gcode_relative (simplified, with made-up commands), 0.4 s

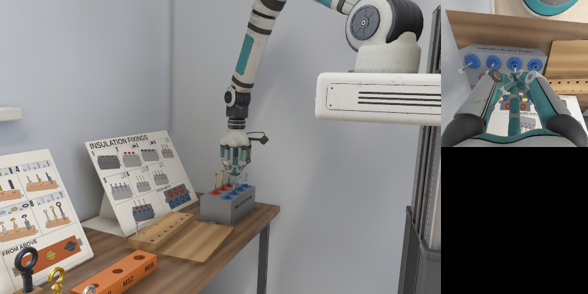R 470 -314 156, 0 0 -100, 82 57 0, 0, tips 0 -8 144, 6 -3 144, 4 6 143, -5 6 144, -8 -2 144. Base. Camera 99 858 432, 34 -93 -15, -94 -35 3

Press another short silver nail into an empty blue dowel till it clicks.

G91 G1 X0.0 Y-0.1 Z-12.2
